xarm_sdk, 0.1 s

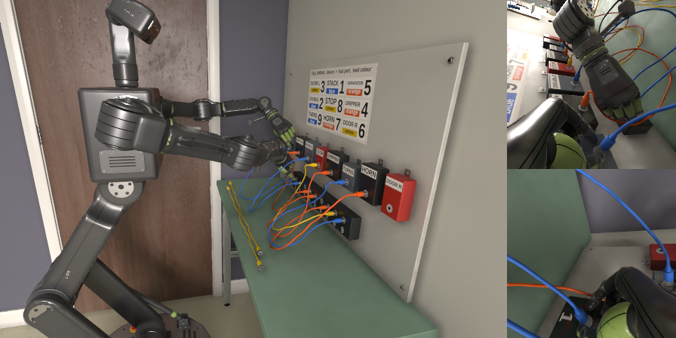R 629 208 110, 67 -4 -74, 6 100 0, 11, tips 15 28 124, 16 65 125, 6 44 74, -10 41 66, -21 39 60. L 637 288 236, 55 -3 -84, 5 100 0, 3, tips 15 -34 123, 16 -60 125, 7 -43 71, -10 -40 63, -22 -39 57. Base. Camera 176 -890 497, 23 93 -29, 97 -24 2
right.set_servo_cartesian([629.2, 207.8, 109.7, 179.9, 42.1, 176.7])
right.set_gripper_position(99)
right.move_thumb(15.4, 28.1, 124.4)
right.move_index(15.6, 64.7, 125.4)
right.move_middle(6.2, 43.8, 73.8)
right.move_ring(-9.6, 40.7, 65.7)
right.move_little(-21.5, 39.0, 59.8)
left.set_servo_cartesian([636.6, 288.1, 235.8, -179.8, 33.3, 177.4])
left.set_gripper_position(25)
left.move_thumb(15.4, -33.7, 123.3)
left.move_index(16.2, -59.6, 125.1)
left.move_middle(6.6, -43.4, 71.1)
left.move_ring(-9.9, -40.3, 63.4)
left.move_little(-21.7, -39.4, 57.3)
base.move(0.0, 0.0, 0.0)

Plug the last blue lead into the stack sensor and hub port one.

right.set_servo_cartesian([629.3, 207.2, 109.2, 179.9, 41.5, 176.7])
right.set_gripper_position(105)
right.move_thumb(15.6, 27.3, 124.4)
right.move_index(15.1, 64.9, 125.3)
right.move_middle(6.1, 43.8, 74.1)
right.move_little(-21.2, 39.1, 60.0)
left.set_servo_cartesian([637.0, 288.5, 234.7, -179.9, 33.2, 177.4])
left.set_gripper_position(148)
left.move_thumb(14.9, -21.3, 124.2)
left.move_index(15.3, -64.8, 125.0)
left.move_middle(6.6, -43.4, 72.5)
left.move_ring(-9.9, -40.4, 66.4)
left.move_little(-21.6, -39.5, 58.3)
base.move(-0.2, 0.0, 0.0)
